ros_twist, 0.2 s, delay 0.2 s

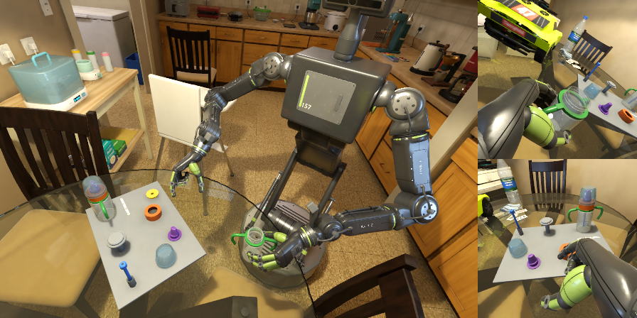R 507 -240 98, 39 51 -77, 80 -60 1, 51, tips 15 1 125, 15 92 125, 6 43 74, -10 40 66, -22 39 59. L 503 45 59, 23 -88 -42, -97 -26 0, 53, tips 15 -13 124, 21 -81 125, 4 -81 125, -12 -78 121, -28 -76 109. Base. Camera 855 182 693, -65 -42 -64, -60 80 8

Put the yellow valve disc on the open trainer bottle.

right_twist: {linear: {x: 0.005, y: -0.237, z: -0.043}, angular: {x: 0.11, y: -0.06, z: -0.32}}
right_gripper: {position: 0.051}
right_thumb: {thumb_x: 0.000, thumb_y: 0.000, thumb_z: 0.000}
right_index: {index_x: 0.000, index_y: 0.000, index_z: 0.000}
right_middle: {middle_x: 0.000, middle_y: 0.000, middle_z: 0.000}
right_ring: {ring_x: 0.000, ring_y: 0.000, ring_z: 0.000}
right_little: {little_x: 0.000, little_y: 0.000, little_z: 0.000}
left_twist: {linear: {x: 0.000, y: 0.000, z: 0.000}, angular: {x: 0.00, y: 0.00, z: 0.00}}
left_gripper: {position: 0.038}
left_thumb: {thumb_x: 0.000, thumb_y: 0.000, thumb_z: 0.000}
left_index: {index_x: 0.000, index_y: 0.000, index_z: 0.000}
left_middle: {middle_x: 0.000, middle_y: 0.000, middle_z: 0.000}
left_ring: {ring_x: 0.000, ring_y: 0.000, ring_z: 0.000}
left_little: {little_x: 0.000, little_y: 0.000, little_z: 0.000}
cmd_vel: {linear: {x: 0.000, y: 0.000}, angular: {z: 0.00}}
